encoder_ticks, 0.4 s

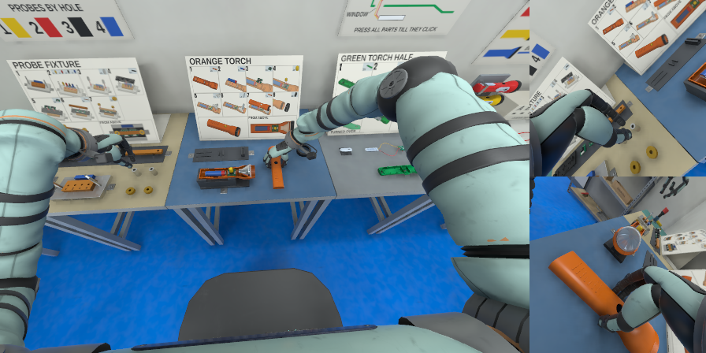R joints 107 27 -146 68 -137 -44 -105, 546 -79 813, 0 0 -100, 1 100 0, 36, tips 13 14 105, 18 63 105, 3 62 106. L joints 24 49 7 124 86 -121 68, 465 339 968, 0 0 -100, -100 0 0, 2, tips 13 -29 105, 13 -50 106, 5 -37 62. Torso joints 236. Base. Head -4 48. Camera 140 -4 1348, 56 -4 -83, -7 -100 1
3264,2351,392,2827,490,1552,855,36,13,14,105,18,63,105,3,62,106,2319,2605,2132,3460,3030,672,2817,2,13,-29,105,13,-50,106,5,-37,62,236,0,0,2048,2005,2598

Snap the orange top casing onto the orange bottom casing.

3269,2354,391,2834,490,1554,855,18,15,41,97,17,45,101,4,54,103,2319,2605,2132,3460,3030,672,2817,2,13,-29,105,13,-50,106,5,-36,62,236,0,0,2048,2005,2598
